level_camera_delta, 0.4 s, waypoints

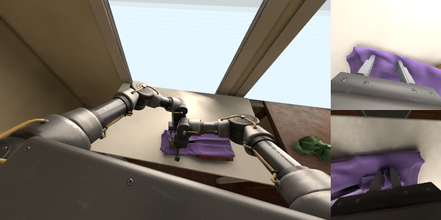R 73 761 233, -3 99 12, -100 -2 -8, 22. L 76 768 338, -1 100 -8, 100 0 -6, 60. Base. Head 14 54. Camera 787, 0 81 58, 100 0 0

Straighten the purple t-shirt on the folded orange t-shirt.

R500500500500500500491 L500501500500500500500 B500500500
